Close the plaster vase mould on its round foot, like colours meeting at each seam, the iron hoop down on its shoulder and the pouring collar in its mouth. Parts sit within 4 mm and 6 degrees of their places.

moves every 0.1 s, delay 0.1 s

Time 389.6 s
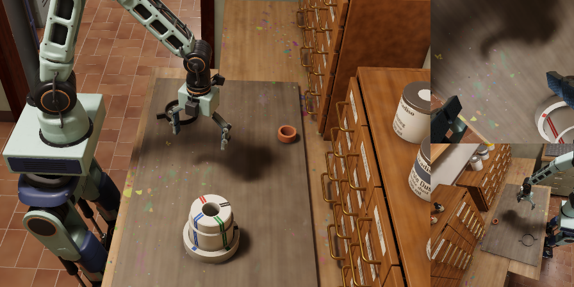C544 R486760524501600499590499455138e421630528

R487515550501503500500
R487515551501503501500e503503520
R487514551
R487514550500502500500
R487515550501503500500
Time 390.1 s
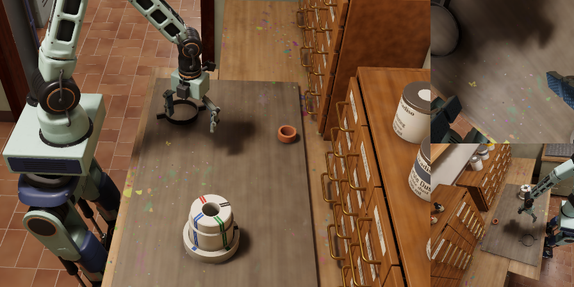C544 R479768552500600499587499451138e423632538

R488515549501503500500
R488515550501503500500
R487515550501502500500
R487517550501502500500
R488519547
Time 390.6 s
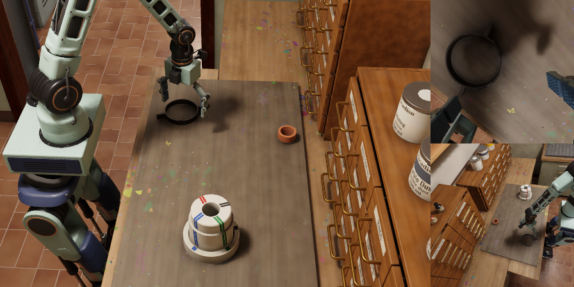C544 R472776579500600499584500446138e426637552

R492522534501501500500
R496523518
R499516506
R500506501
hold
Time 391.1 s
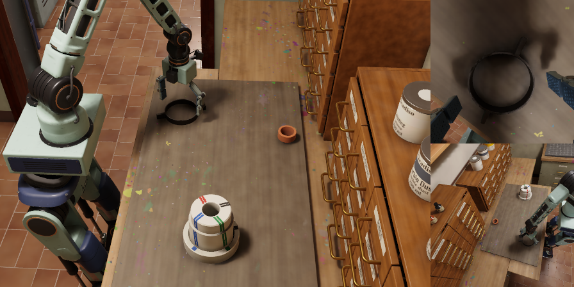C544 R469785589500600500584500445138e430643561

hold
R500506501500500500496
R500513501
R500514501
R500511500500500500460
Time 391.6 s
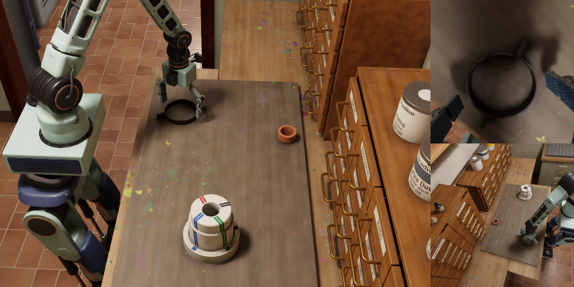C544 R469789590500600500584500445134e432645563

R500506500500500500460
R500502500500500500460
R500500500500500499460
R500500500500499499490
R500500500500500500490
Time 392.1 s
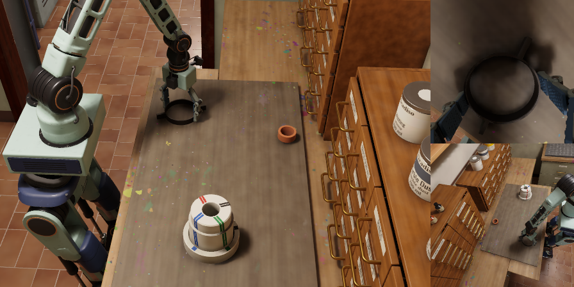C544 R469791590500600500584500446113e433646564

R500498499500500500490
R501489497500500500500
R502478493500501500500
R505472477500505500500
R507472461500510500500
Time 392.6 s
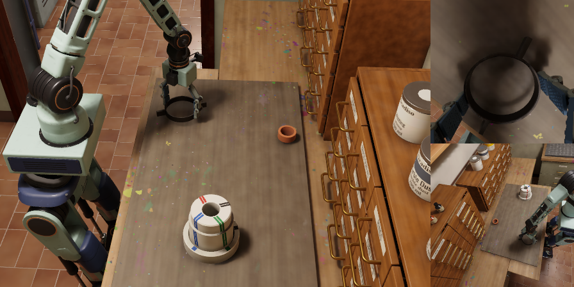C544 R470783585500600500582499443113e429641558

R509476452500517500500
R510480449500523501500
R510483449500526501500e490489480
R510483449499527500500e490491483
R510483450499527500500
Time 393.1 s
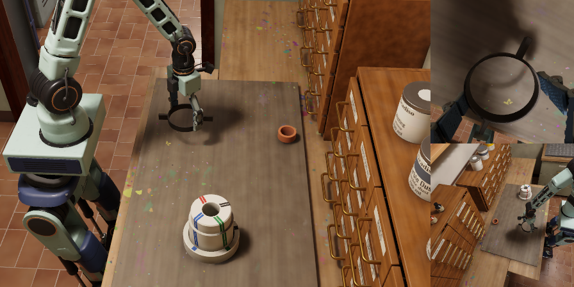C544 R476772558500600501552501415113e424633544

R510483449499527500500
R510483449499527500500
R510482449499527500500
R511482449499527500500
R511483449499527500500
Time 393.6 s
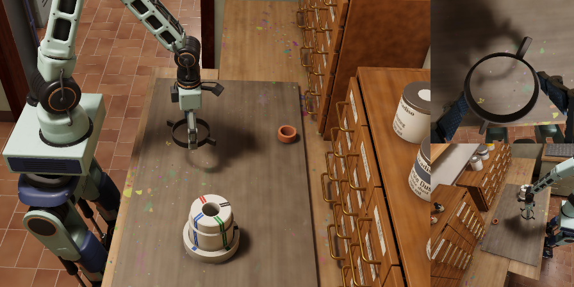C544 R481763530500600501503501400113e420630534

R510484449499527500500
R510484449499527500500
R510485449499527500500
R511487448499526500500
R511490447499527500500e517507497
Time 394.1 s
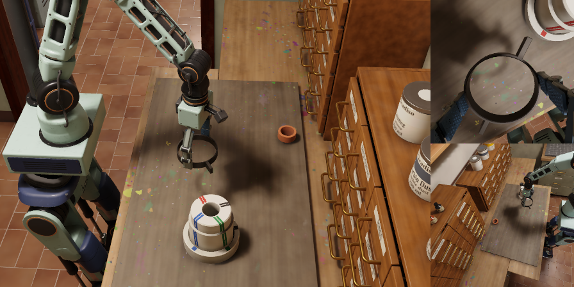C544 R487755502500600501454501411113e424631529

R511492447499527500500
R511494447499526500500
R511496446499525499500
R511499446499520499500
R510500448499515500500
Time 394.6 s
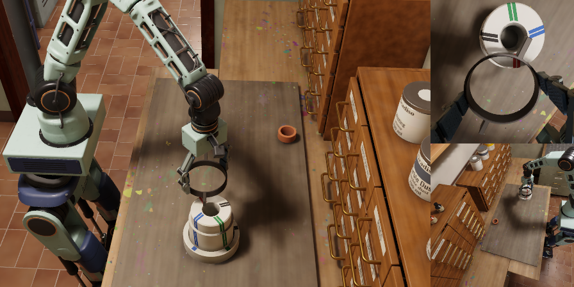C544 R492753476500600501420500440113e434635525

R508502457499508500500
R506503469
R503502484499500499500
hold
hold
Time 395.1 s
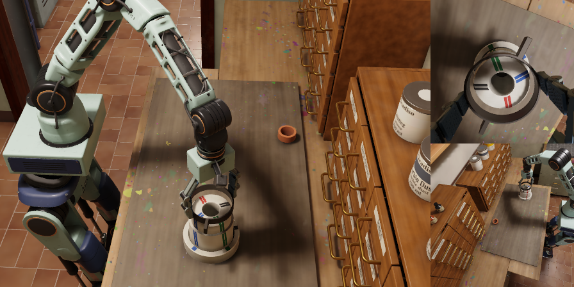C544 R495754459500600500415500448113e445642517

R500499501
R500501500
R500507500
R500513501
R500515502
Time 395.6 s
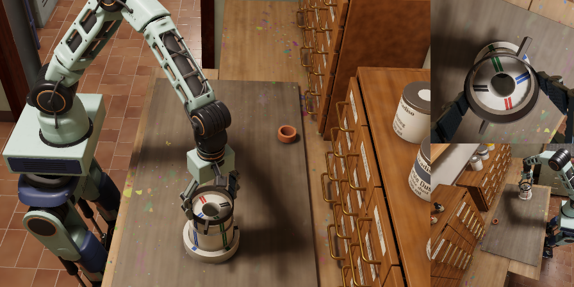C544 R495757459500600500415500448113e446643517

R499513501
R499512500
R500513500
R500513500
R499511500e508506500
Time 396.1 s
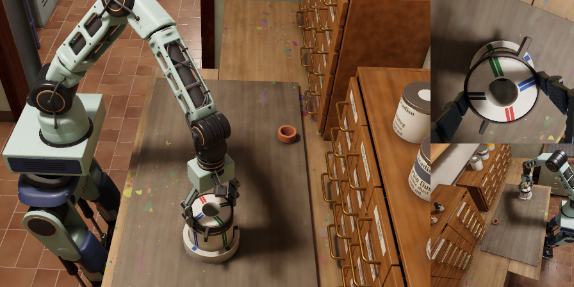C544 R495765459500600500415500448113e450646516

R499506500
hold
hold
R500499500
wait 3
R500500500500500500515
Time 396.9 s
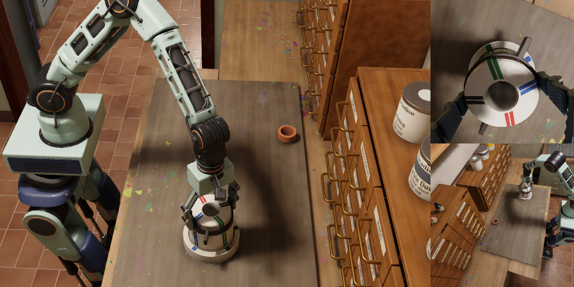C544 R495766459500600500415500448113e451646516

hold
hold
hold
R500496500
R500485500
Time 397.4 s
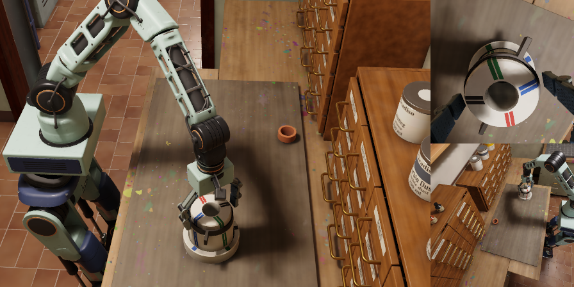C544 R495766459500600500415500448128e451646516

R502472504500500500460
R507463511500500500460
R514464521500499500460
R521476533500498501464
R525490541500498501500
